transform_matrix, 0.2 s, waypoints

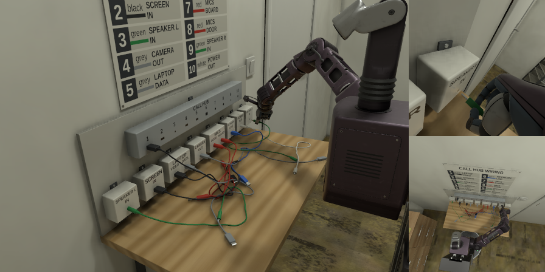R 524 -506 913, 27 2 -96, 15 -99 2, 1, tips 15 29 90, 16 47 91, 5 38 52, -8 36 46, -18 35 42. Base. Camera 11 706 1422, 51 -77 -40, -84 -53 -5
matrix: 0.951 0.150 0.270 0.524 0.150 -0.988 0.020 -0.506 0.270 0.022 -0.963 0.913; gripper: 0.001; thumb: 0.015 0.029 0.090; index: 0.016 0.047 0.091; middle: 0.005 0.038 0.052; ring: -0.008 0.036 0.046; little: -0.018 0.035 0.042
base: 0.000 0.000 0.000

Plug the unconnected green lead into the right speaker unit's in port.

matrix: 0.950 0.136 0.282 0.526 0.137 -0.990 0.019 -0.506 0.282 0.021 -0.959 0.913; gripper: 0.000; thumb: 0.017 0.040 0.085; index: 0.018 0.037 0.085; ring: -0.009 0.036 0.046; little: -0.018 0.034 0.043
